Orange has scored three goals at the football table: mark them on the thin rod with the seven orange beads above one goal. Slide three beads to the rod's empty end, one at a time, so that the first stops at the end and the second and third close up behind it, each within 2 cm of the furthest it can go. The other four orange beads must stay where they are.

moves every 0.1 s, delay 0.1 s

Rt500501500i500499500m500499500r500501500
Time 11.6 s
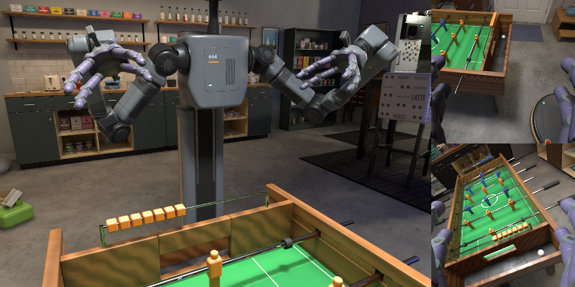C515 R434512418533538413408534480151t522413676i522587676m478587676r478413676e389566542 L582515479427550453448503585151t522588676i522412676m478412676r478588676e617553588

R501501499501500499500t500509500i500491500m500491500r500509500
R502503496503501498500t500512500i500488500m500488500r500512500
R503507491506503497500t500511500i500489500m500489500r500511500
R505511487509504495500t500508499i500490499m500490499r500510499
R508515483512505494500t500505500i500489500m500489500r500511500
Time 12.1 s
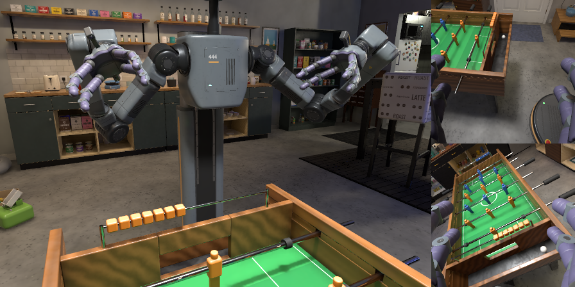C515 R435515415532542415409539485130t522425676i522575676m478575676r478425676e388565539 L582515479427550453448503585151t522588676i522412676m478412676r478588676e617553588

R510517480515506492500t500505500i500489500m500489500r500511500
R510519479516506492500t500506500i500488500m500488500r500512500
R510520479516506492500t500508500i500489500m500489500r500511500
R510519480516507491500t500508500i500489500m500489500r500511500
R511519480515507491500t500508500i500488500m500488500r500512500
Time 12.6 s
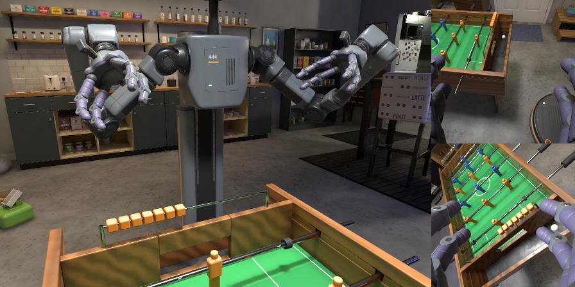C515 R440525404531560426416553509104t522435676i522558676m478558676r478442676e383557524 L581515479427550453448503585151t522588676i522412676m478412676r478588676e617553588

R512520481515506492500t500508500i500488500m500488500r500512500e502488473
R512521481515506492500t500509500i500488500m500488500r500512500
R512520482515506491500t500510500i500488500m500488500r500512500
R512521483516506491500t500509500i500488500m500488500r500512500
R513521484516507491500t500511500i500488500m500488500r500512500
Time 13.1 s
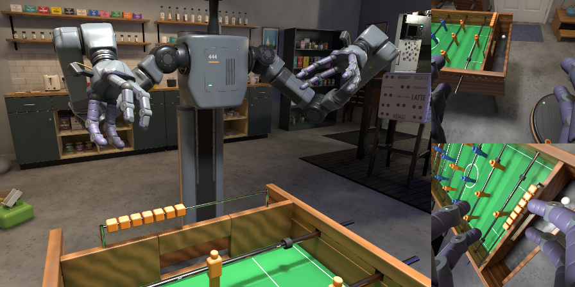C515 R447537394534575443428560535073t522449676i522541676m478541676r478459676e383550510 L582515479427550453448503585151t522588676i522412676m478412676r478588676e617553588

R514522485515507492500t500512500i500489500m500489500r500511500
R515522486515506492500t500512500i500494500m500494500r500506500e516500480
R515523488515506491500t500512500i500496500m500496500r500504500
R517523490515506491500t500501500
R517523493515506491500t500507498i500487496m500487496r500513496
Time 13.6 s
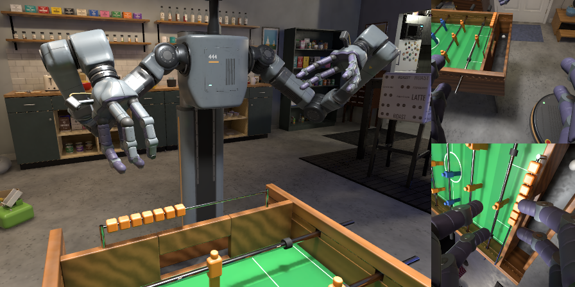C515 R455550387541583462444555561044t522466676i522529676m478529676r478471676e390548498 L582515479427550453448503585151t522588676i522412676m478412676r478588676e617553588

R517521495514506492500t500505500i500499500m500499500r500501500
R516520498512506493500t500505500
R513516501510505494500t500503501
R510513503509504495500e512507497
R507508502506502497500
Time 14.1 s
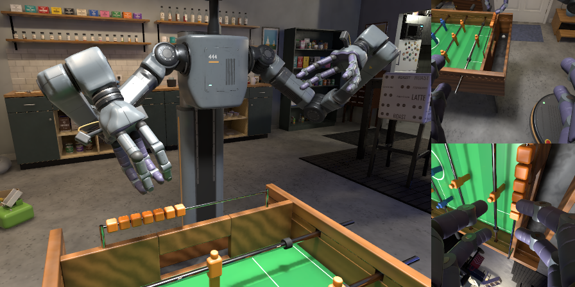C515 R463561386549584478458545579037t522471676i522527676m478527676r478473676e399550492 L582515479427550453448503585151t522588676i522412676m478412676r478588676e617553588

R505505501503501498500
R503502501502501499500
hold
hold
R500501501
R504505502
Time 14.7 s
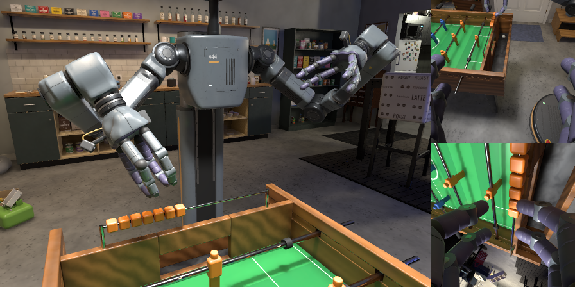C515 R465563387551584481461542582036t522472676i522527676m478527676r478473676e402551491 L582515479427550454448503585151t522588676i522412676m478412676r478588676e617553588

R510510505
R518518508
R523523511
R523524511e507514510
R519519509t500504500i500496500m500496500r500504500
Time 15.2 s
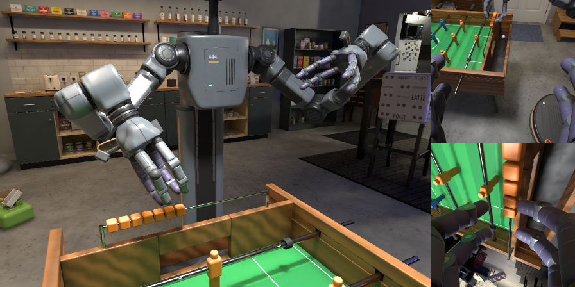C515 R472570390551584481461542582036t522472676i522527676m478527676r478473676e403555494 L582515479427550454448503585151t522588676i522412676m478412676r478588676e617553588

R513514506t500505500i500495500m500495500r500505500
R508508504t500505500i500495500m500495500r500505500
Rt500505500i500495500m500495500r500505500
R501501501t500505500i500495500m500495500r500505500
Rt500502499i500496499m500496499r500504499
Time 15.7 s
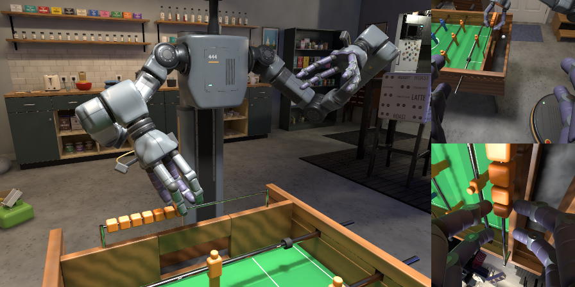C515 R479577393551584481461542582026t522478676i522523676m478522676r478478676e405559497 L581515479427550454448503585151t522588676i522412676m478412676r478588676e617553588

Rt500506497i500490496m500491496r500509496
R501500500t500511495i500482492m500485493r500515493
R506500502t500513495i500480492m500484493r500516493
R513499506
R524499512t500514495i500479492m500492497r500508497
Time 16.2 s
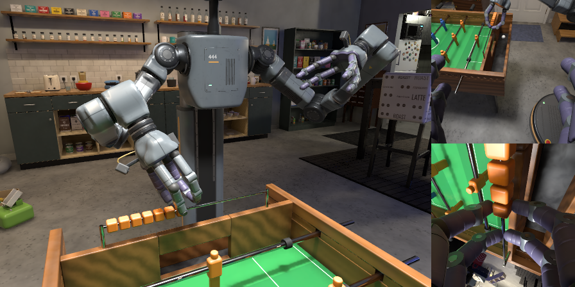C515 R480577394551584482461542582020t522480675i522520675m478508671r478492671e405559497 L581515479427550454448503585151t522588676i522412676m478412676r478588676e617553588

R535499517e512508502
R543499521e516509501
R546499522e516509500
R547499523e517508499
R546499523500500500500t500512495i500480493m500494498r500506498e519507498
